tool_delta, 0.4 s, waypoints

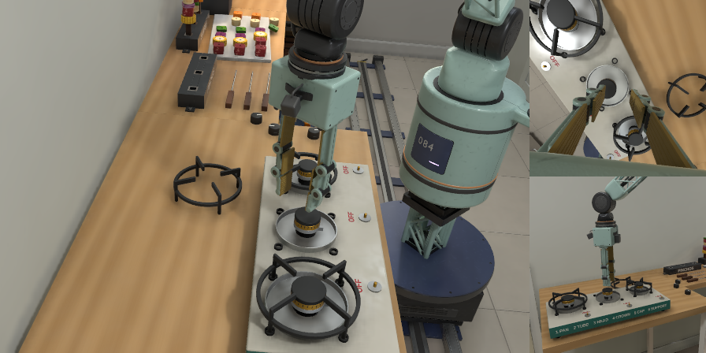R 103 599 792, -1 100 0, -77 -1 64, 55. Base. Camera 743, 4 59 81, 100 -7 0

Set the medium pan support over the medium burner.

R487641495500500524501 B500500500
